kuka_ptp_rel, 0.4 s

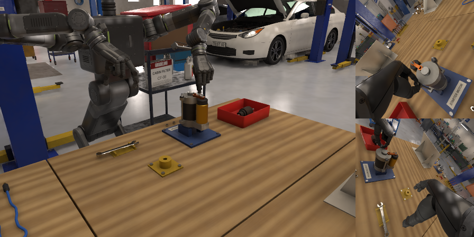R joints 126 73 -114 126 -91 58 -156, 403 -246 1082, 0 0 -100, 87 50 0, 92, tips 15 -7 124, 24 100 125, 6 100 125, -10 40 66, -22 39 59. L joints 117 39 -125 114 69 -38 54, 469 96 995, 1 -1 -100, -83 56 -1, 0, tips 14 -36 124, 17 -58 126, 6 -44 64, -10 -41 57, -22 -41 52. Torso joints 323. Base. Camera 1147 -740 1312, -64 66 -39, 72 69 -2

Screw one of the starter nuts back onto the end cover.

R: PTP_REL {A1 0.03, A2 -0.05, A3 0.03, A4 -0.06, A5 0.07, A6 0.03, A7 -0.03}
L: PTP_REL {A1 -8.36, A2 3.66, A3 9.60, A4 -8.69, A5 30.80, A6 -0.65, A7 -54.41}
L: GRIP(0.0)
L: SET_middle({middle_x 0.0, middle_y -1.1, middle_z -1.5})
L: SET_little({little_x -0.3, little_y -0.9, little_z -0.6})
